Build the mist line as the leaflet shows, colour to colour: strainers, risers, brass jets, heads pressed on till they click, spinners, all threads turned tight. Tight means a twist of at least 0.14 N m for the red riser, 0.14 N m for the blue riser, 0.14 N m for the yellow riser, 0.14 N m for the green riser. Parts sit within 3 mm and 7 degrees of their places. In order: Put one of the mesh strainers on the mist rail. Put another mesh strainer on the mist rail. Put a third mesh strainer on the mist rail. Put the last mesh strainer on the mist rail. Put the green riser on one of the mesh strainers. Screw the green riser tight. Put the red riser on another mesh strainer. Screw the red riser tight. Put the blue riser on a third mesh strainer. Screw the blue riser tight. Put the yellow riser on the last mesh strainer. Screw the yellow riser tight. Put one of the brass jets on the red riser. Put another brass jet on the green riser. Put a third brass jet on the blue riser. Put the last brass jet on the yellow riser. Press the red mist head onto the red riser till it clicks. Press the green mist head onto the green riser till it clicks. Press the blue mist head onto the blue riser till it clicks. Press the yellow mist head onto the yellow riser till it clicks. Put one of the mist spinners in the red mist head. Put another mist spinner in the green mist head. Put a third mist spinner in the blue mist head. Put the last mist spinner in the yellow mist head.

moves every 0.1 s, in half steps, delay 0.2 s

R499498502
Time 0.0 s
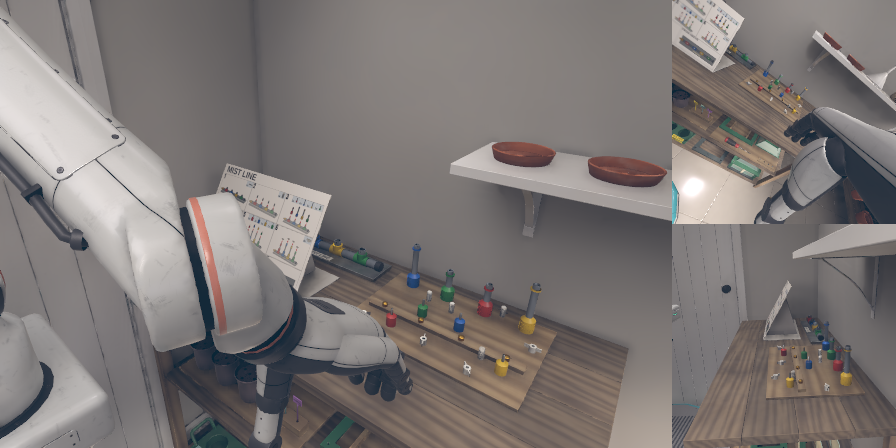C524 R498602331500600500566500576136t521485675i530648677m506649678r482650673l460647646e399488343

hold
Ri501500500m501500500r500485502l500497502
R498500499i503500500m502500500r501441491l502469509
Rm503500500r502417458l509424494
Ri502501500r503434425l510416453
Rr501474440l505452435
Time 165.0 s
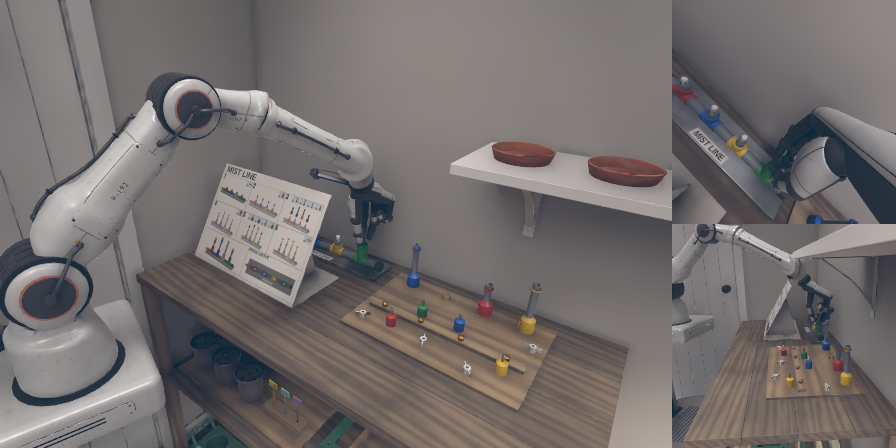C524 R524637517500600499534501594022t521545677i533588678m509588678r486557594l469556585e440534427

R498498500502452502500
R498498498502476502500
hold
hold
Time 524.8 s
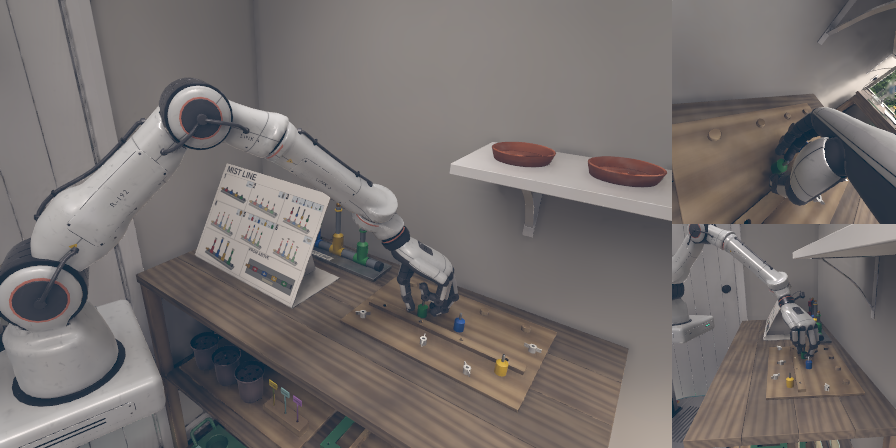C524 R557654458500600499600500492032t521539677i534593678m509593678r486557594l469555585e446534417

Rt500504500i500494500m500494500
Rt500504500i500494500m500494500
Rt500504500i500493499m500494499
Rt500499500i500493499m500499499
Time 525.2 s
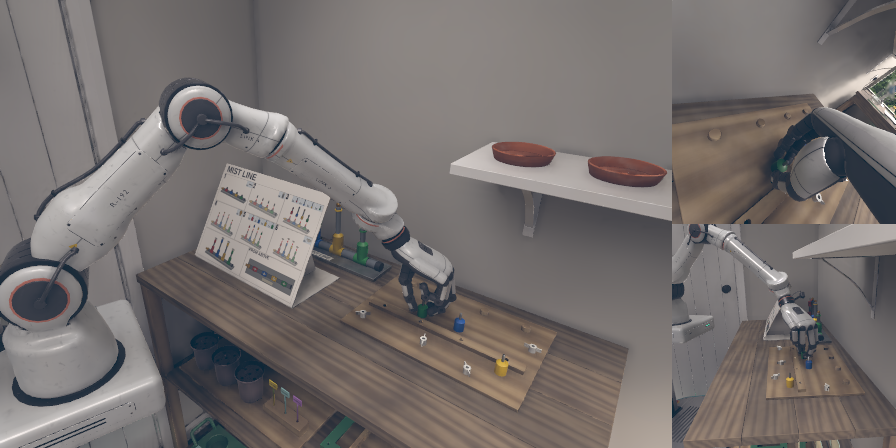C524 R557654458500600499600500492018t522545677i534584679m509585679r486557594l469555585e446534417

Rt500501500i500499500m500498500
Rt501509497i499498499m500496498r500500499l501501499
Rt501517495i498496498m500493497r500500496l501501496
Rt501518495i498493497m500492496
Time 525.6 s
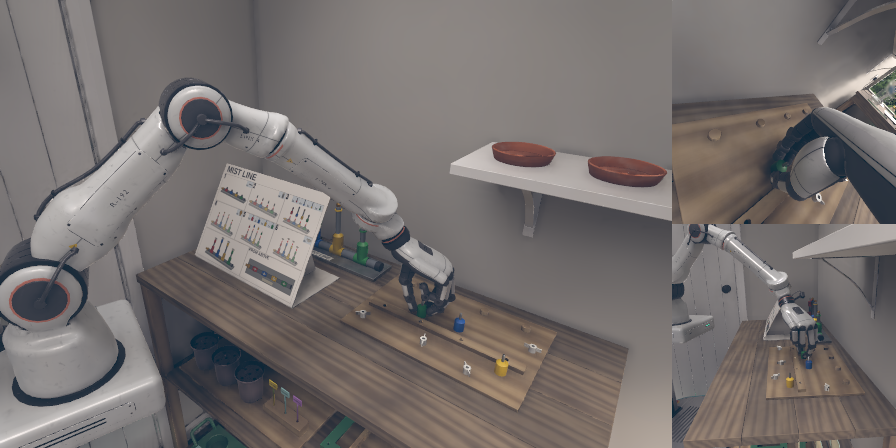C524 R557654458500600499600500492017t521544677i534581678m509583679r486557594l469555585e446534417

Ri499492497m499491496r500500496l501501496
R498486498r500500496l501501496
R498466500r500500496
R494446511502498498500t501517495i498492497r500501496l500501497
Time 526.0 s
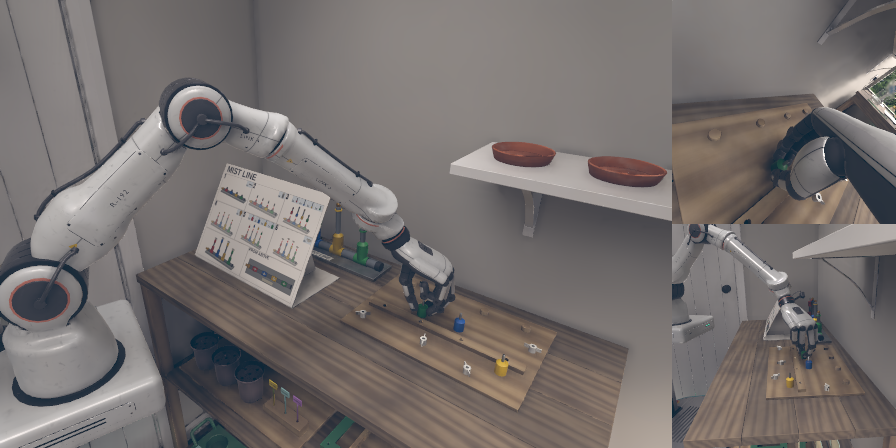C524 R557654458500600499600500492014t522547676i534581678m509583678r486557589l470557580e446534417

R484434527500492500500r500501496l500501497
R472432545500488500500m500490496r500501496l500501497
R465432560500484500500t501518495r500501496l500501497
R459440567500482502500
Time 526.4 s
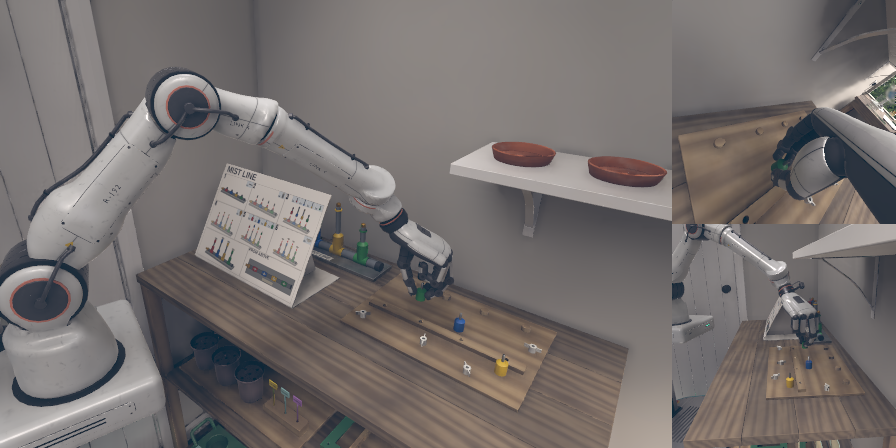C524 R554641464500600500600500497013t522547676i534581678m508583678r486558583l470558575e439528416

R456444572500480502500r499502498l500501498
R456448574500480500500
R456450572502478500500
R456454574502478502500i498491497r500502499
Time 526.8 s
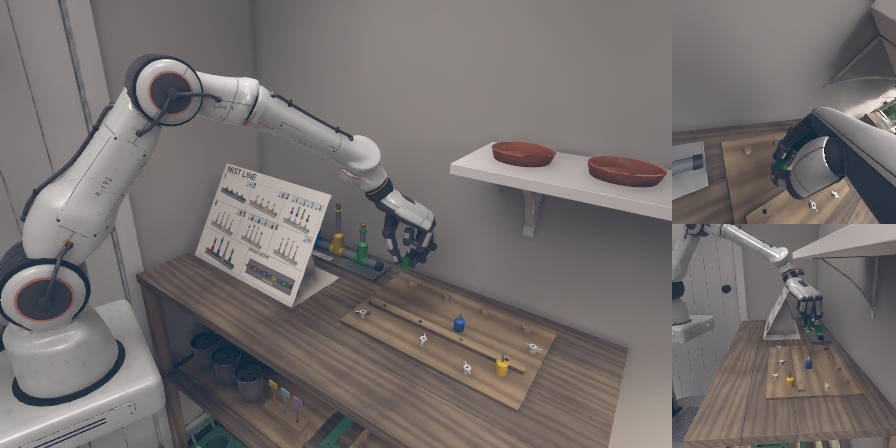C524 R545628480501600499599499511013t522548676i534581678m509583678r486560580l469559572e433524418

R455454576502480502500
R455454578502478500500
R456456574500478500500
R456460574502480500500
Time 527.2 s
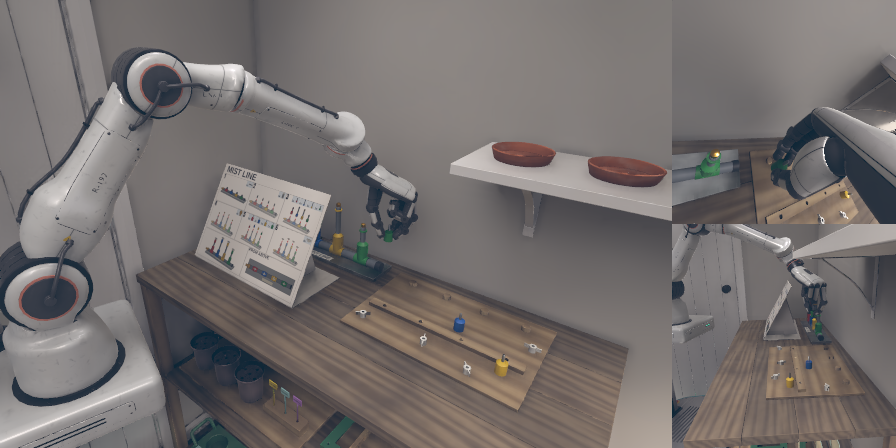C524 R536618497500600499596500527013t522548676i534581678m509583678r486561579l469559572e428522421

R453464576502480502500
R462480562502482502500
R478504536502488500500
R491518514
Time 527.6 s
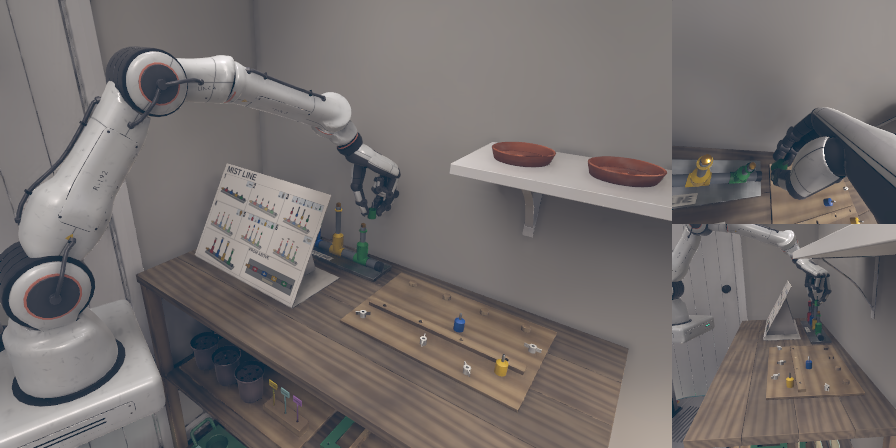C524 R527611512500600499592500540013t522548676i534581678m509583678r486561579l469559572e426523424

hold
R498500498
hold
hold
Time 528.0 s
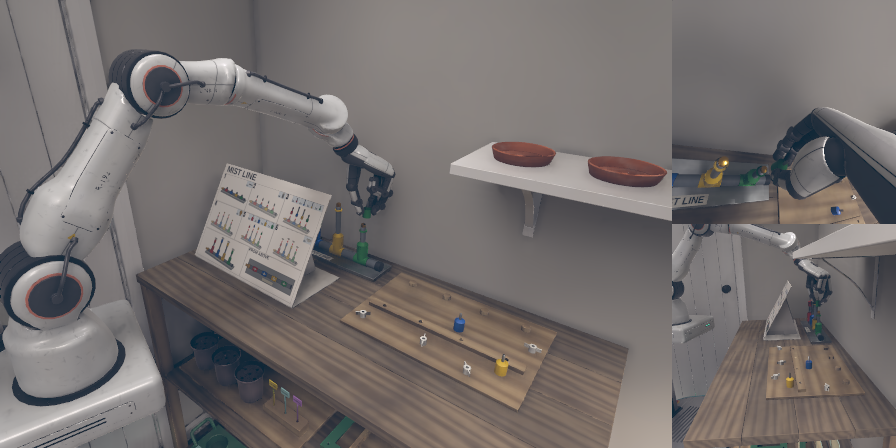C524 R525614515500600500590500543013t522548676i534581678m509583678r486561579l469559572e426524425

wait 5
R501498496
Rt500517494
hold
hold
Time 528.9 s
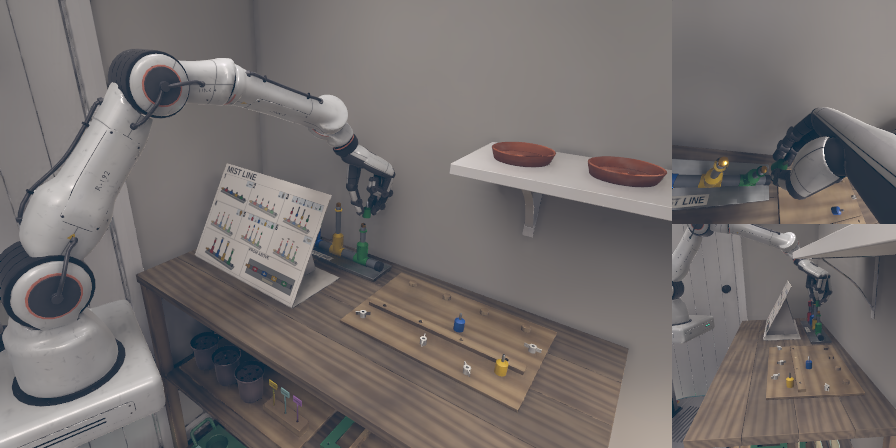C524 R525614515500600500590500543013t522548676i534581678m509583678r486561579l469559572e426524425

R494514507
R489528514
R489532512
R495524505502500498500
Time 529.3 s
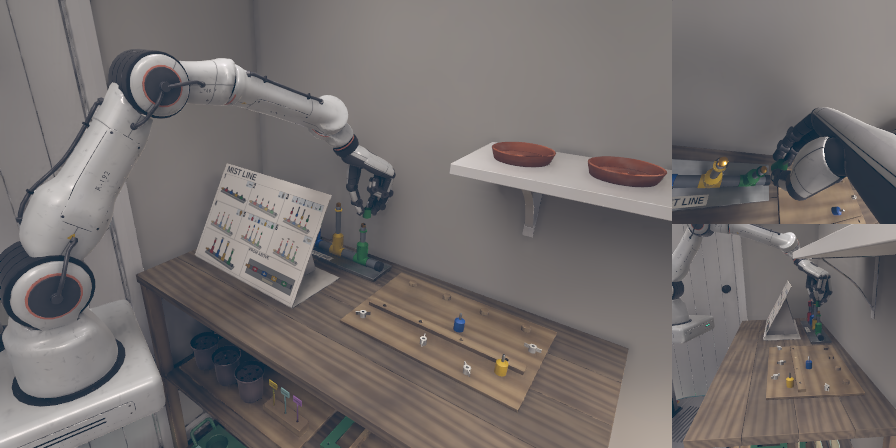C524 R525615516500600500590500543013t522547676i534581678m509583678r486561579l469559572e426524426

R498520502
R498516500
R498516498
R499516496
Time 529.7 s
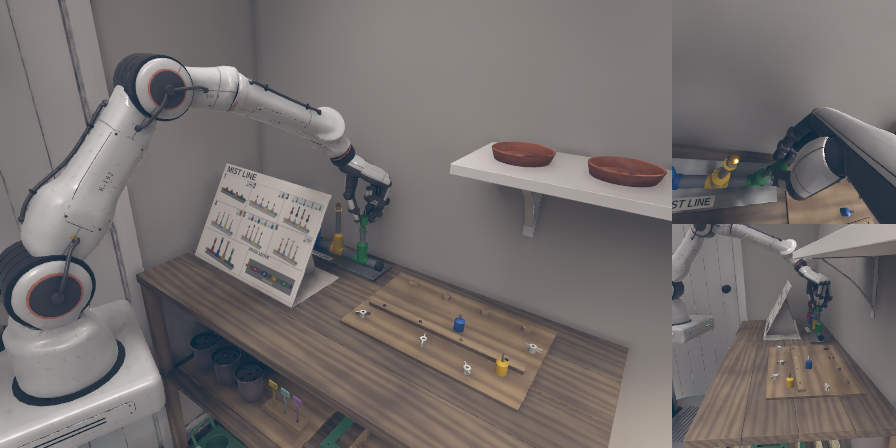C524 R524622518501600501590499543013t522547676i534581678m509583678r486561579l469559572e427525428

R500510498
hold
hold
hold
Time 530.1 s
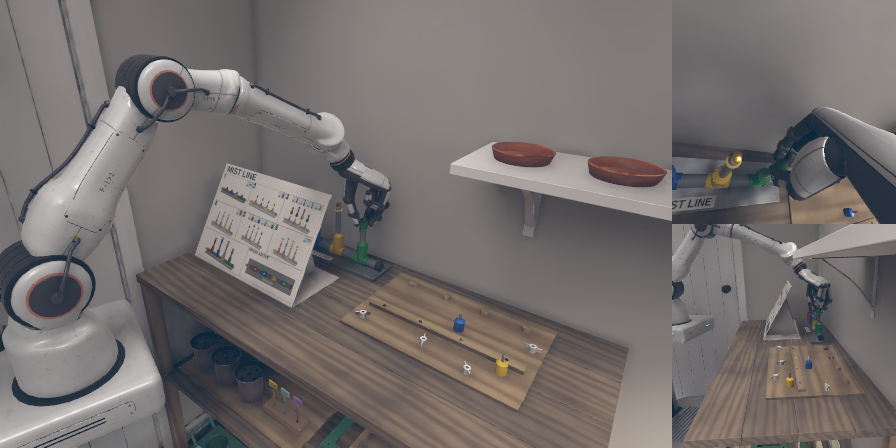C524 R524624518501600501590499543013t522547676i534581678m509583678r486561579l469559572e427526428

R499510496t501526491i497488495m499486493l500500501
R499518496t502531489i497486495m499484492
R499524496t502532488
R499530496i497486495l501500500
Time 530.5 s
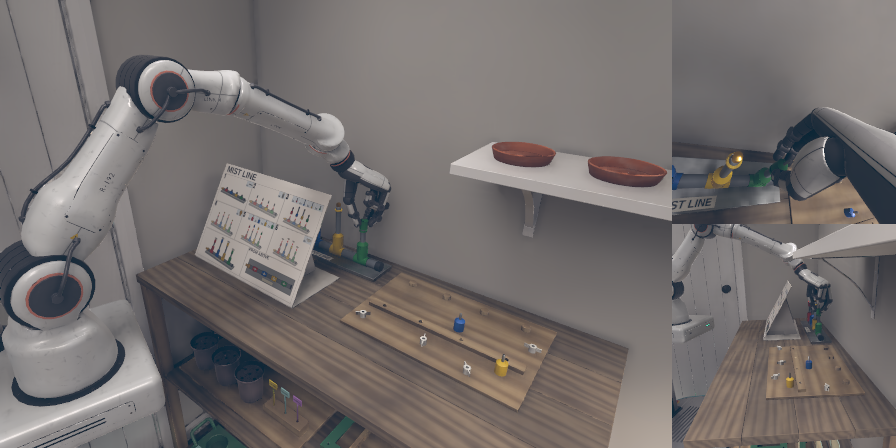C524 R524625518501600501590498543012t521548676i533580677m508582677r486561579l468560573e427526428

R501532496
R501534496t503532488i497486495
R501524496
R499514494
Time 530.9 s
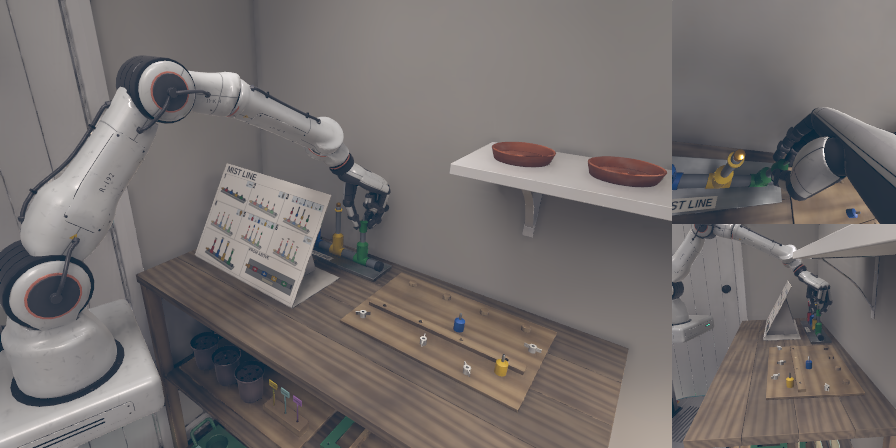C524 R524626518502600502590498543012t521547676i533579677m508581677r486561579l469560572e427526429

R499512494
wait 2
R501520496t504539484i497483493m500482492
R501528496t505541483i496482492m500481491
R501536496
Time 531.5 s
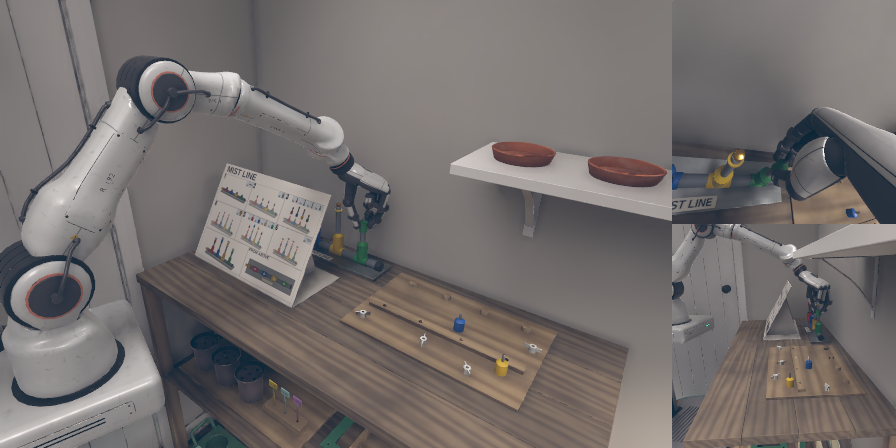C524 R524626518501600502590498543012t522547676i533579677m508581677r486561579l469560572e427526429

R499544496t504542482
R499550496
R499554496
R499548496
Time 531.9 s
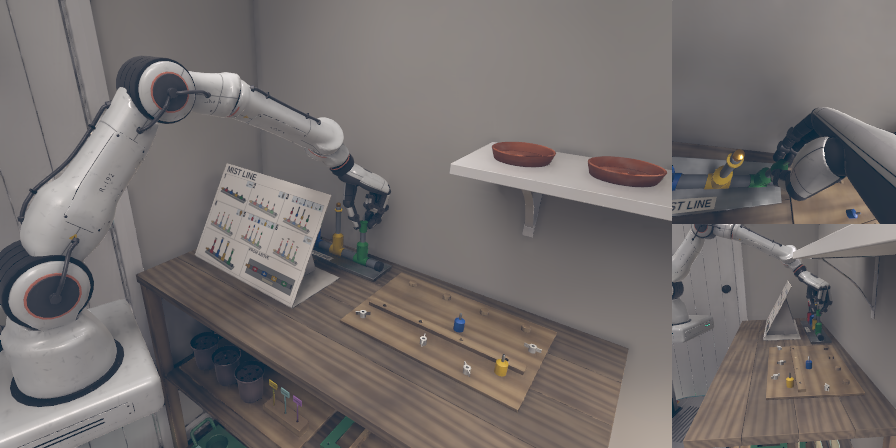C524 R524626518502600502590497543012t522546676i533579677m510581676r486561579l469560572e428527429

R497538495
R497530495
R497522495
hold
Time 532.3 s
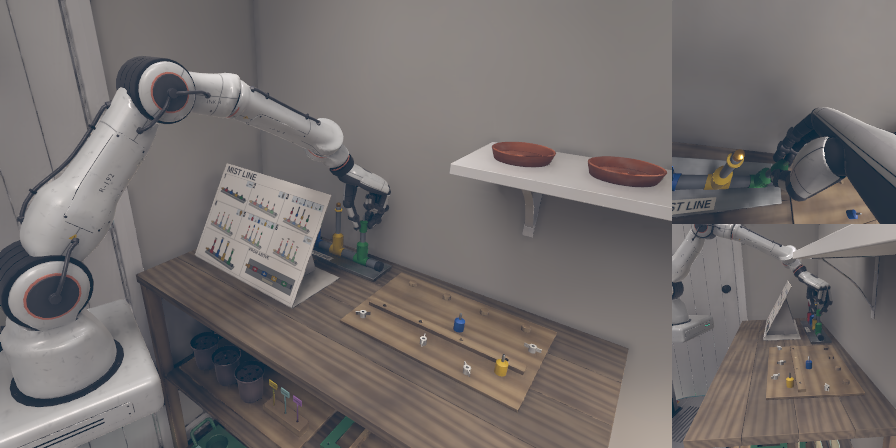C524 R524627518502600502590497543012t522546676i533578677m510581676r486561579l469560572e428527429

R499522496
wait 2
R499528496
R499536496
R497542495
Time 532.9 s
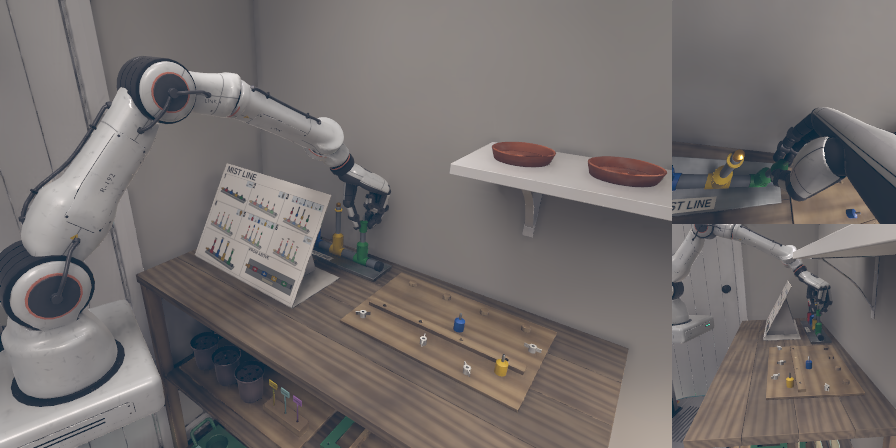C524 R524627518502600502590498543012t522546676i533578677m510581676r486561579l469560572e428527429

R497548495
R497556495
R497558495
R497550495
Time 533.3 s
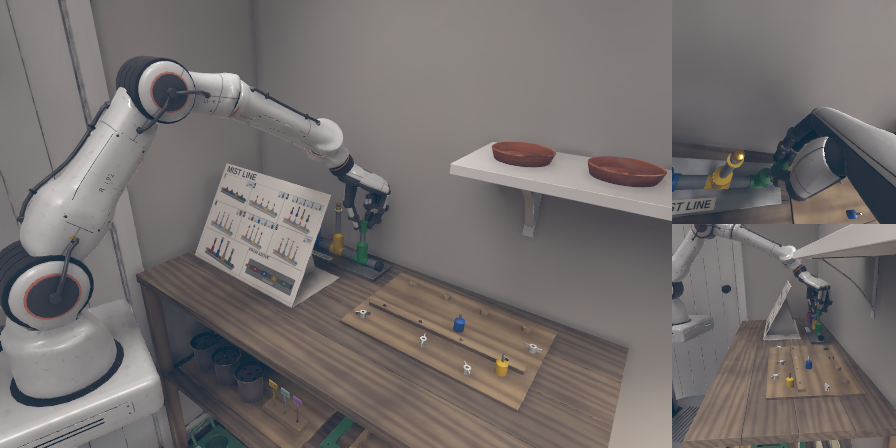C524 R524627518503600502590496543012t522546676i533578676m510580676r486561579l469560572e428527429

R497540495
R497530495
R497522495
R497522495
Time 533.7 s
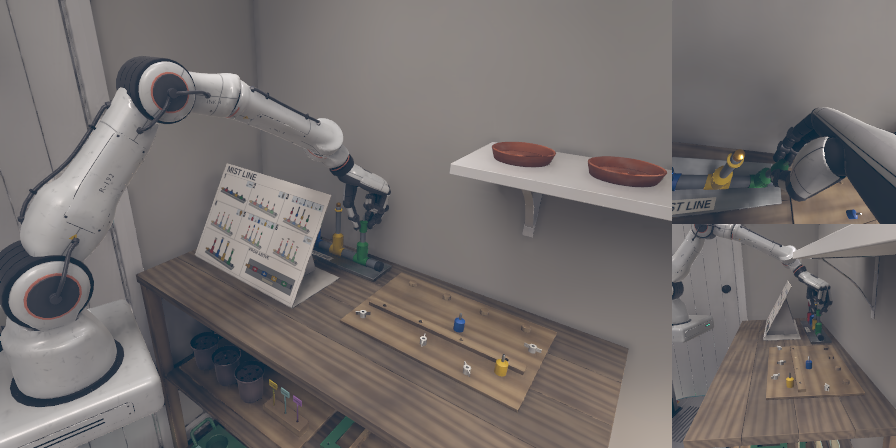C524 R524627518502600502590497544012t522546676i533578676m510580676r486561579l469560572e428527429

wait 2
R497522495
Rt502523493i499491497m499491496
R499522496497498503500t500499500i500499500m500499500
Ri500501500m500501500
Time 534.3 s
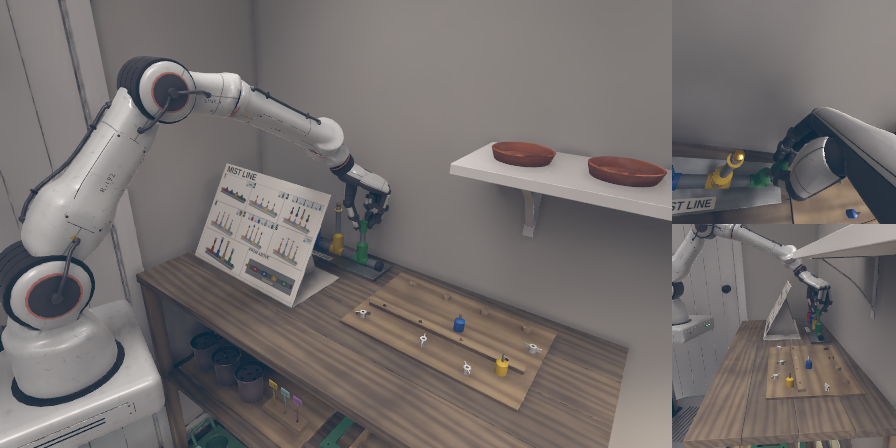C524 R524627518502600502590497543013t522546676i533578677m510581676r486561579l469560572e427527429

R497520495500496502500t500499500i499502500m500502501
R497512495t500499500i499502500m500502500
R497500495500496500500t500498500i500502500m500503500
R497488495t500493499i500511500m500510500r500497504l501497503
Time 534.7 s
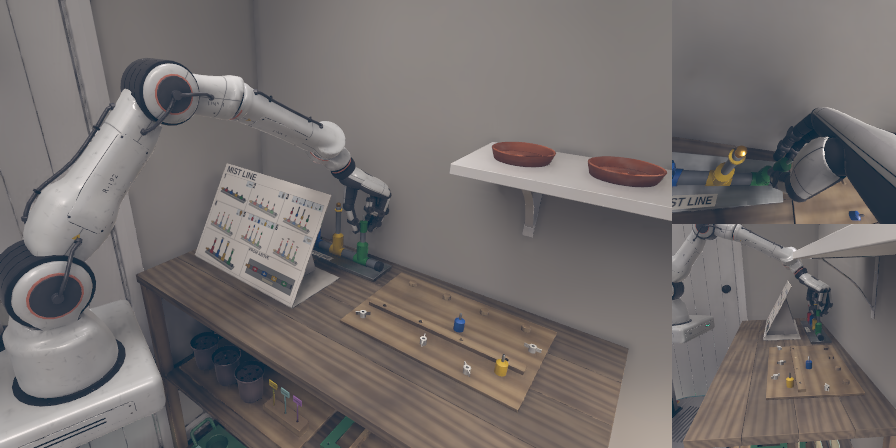C524 R524629518501600501589499546018t522543677i533581677m509583677r486561579l469560572e428527429

R499468496t499495500i500514500m500513501r500498504l500498504
R500450498m500509501r500497509l501498508
R500446498i501503501m500502501r500500506l501499506
R504450491t500501500r500499504l501500503
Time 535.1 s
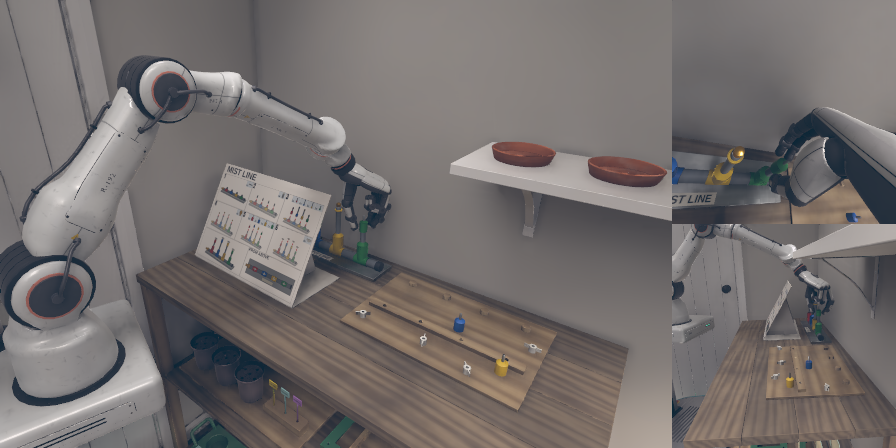C524 R524624518501600501588499547037t521537677i533595677m509596677r486559585l469557577e427526427

R511458478r500500503l500500502
R522478454l501499503
R538496426500498500500r500500503l501499503
R546510410r500500503
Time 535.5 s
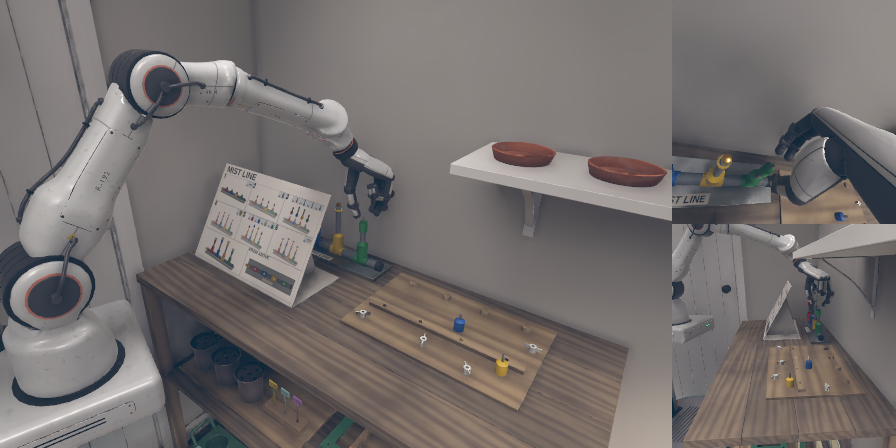C524 R526615515501600501588499547035t521538677i534595678m509595678r486558590l469556582e426524425

R549518406500498502500r500499502l500500501
R549520406
R546520408500498500500
R546520408
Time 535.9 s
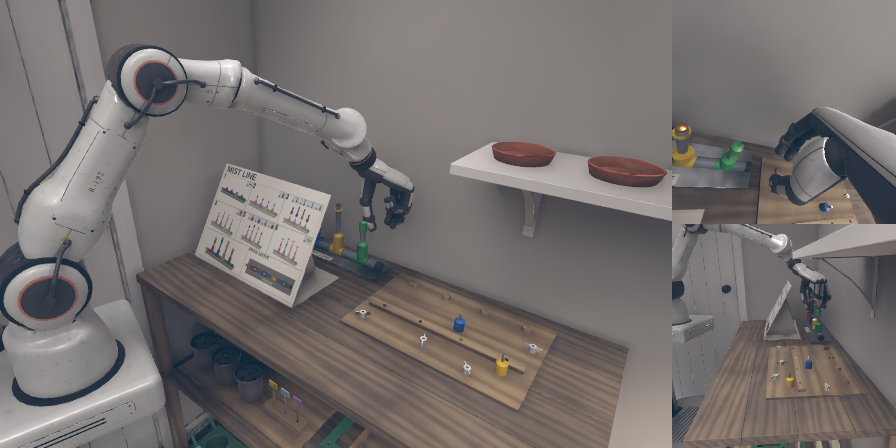C524 R537619493500600500588500548035t521538677i534595678m509595678r486557593l470555584e429521416

R546520408500498500500
R548524410
R550524410
R551522413498498500500
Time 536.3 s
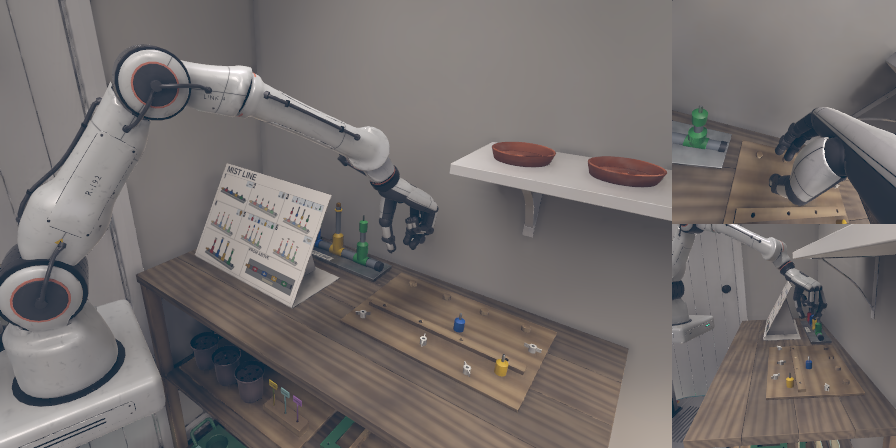C524 R547624473500600501587500550035t521538677i534595678m509594678r486557593l470555584e434522410

R553522413
R554526418
R560526421
R566528428500498500500
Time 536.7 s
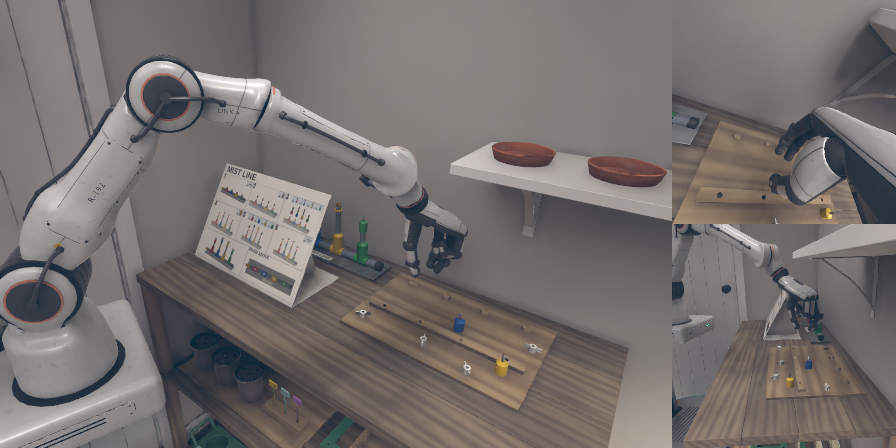C524 R559629454499600500586501551035t521538677i534595678m509594678r486557593l470555584e442526405

R576528441
R565530463
R544530485
R523522499
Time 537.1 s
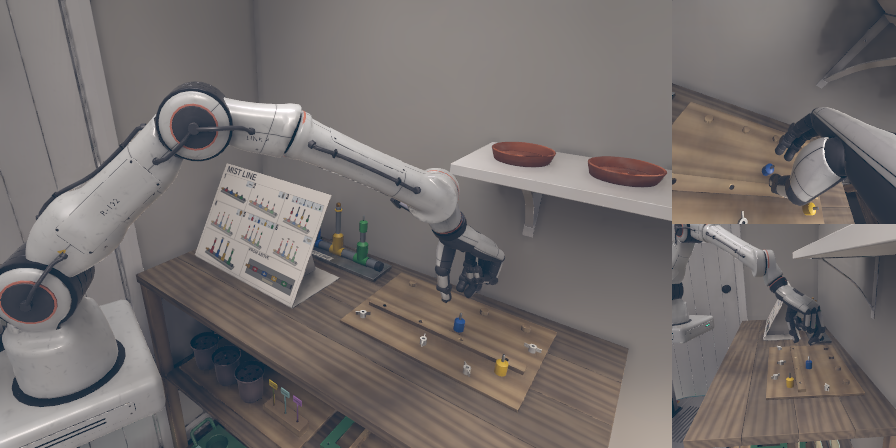C524 R575636442498600500586502552035t521538677i534594678m509594678r486557593l470555584e454537401

hold
hold
R496498501
hold
